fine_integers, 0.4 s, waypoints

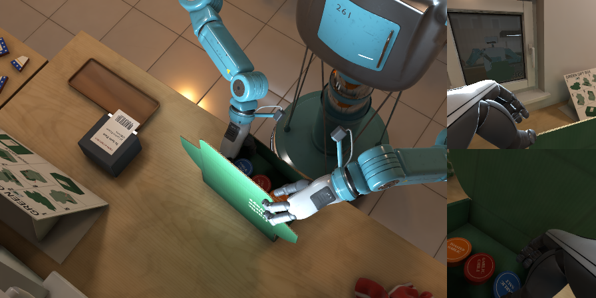R 531 -61 72, -2 25 -97, 99 -11 -5, 56, tips 15 5 125, 21 76 126, 4 77 126. L 646 102 329, 13 -64 -75, -98 4 -20, 22, tips 15 -29 124, 21 -65 125, 4 -68 125. Base. Camera 992 265 1382, -32 -27 -91, -60 80 -2
53053,-6073,7189,-21860,-19537,-2211,5642,1524,500,12457,2138,7614,12568,380,7670,12571,64622,10218,32927,17687,-19701,8531,2239,1548,-2880,12384,2113,-6455,12484,386,-6783,12494,0,0,0

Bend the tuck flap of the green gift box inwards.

52159,-9233,15645,-21618,-18861,-3400,7460,1521,117,12462,2137,9050,12567,381,9005,12569,62540,2095,33491,17327,-21492,9419,2427,1494,-2682,12474,2116,-6614,12566,385,-6655,12543,-9,1,0
